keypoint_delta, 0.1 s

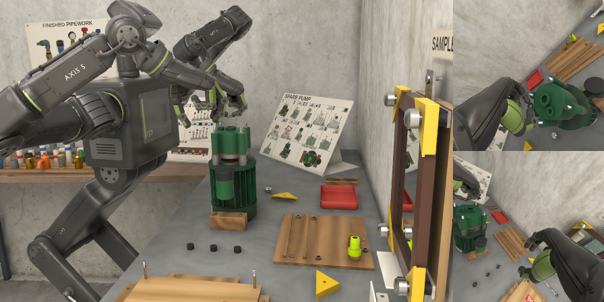R -61 142 826, 10 97 23, 96 -15 23, 43, tips 15 18 124, 24 75 125, 6 76 126, -10 40 66, -21 39 60. L 5 199 1143, 5 98 21, -99 1 17, 5, tips 18 -30 106, 19 -55 108, 7 -45 65, -10 -42 57, -22 -42 52. Base. Camera 487, -1 25 97, 100 5 0

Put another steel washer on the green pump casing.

R500500500504500501495501499t500500500i500500500l500500500 L476507510498499505489499510t500498499i501504498m500500500r500500500l500500500 B500500500
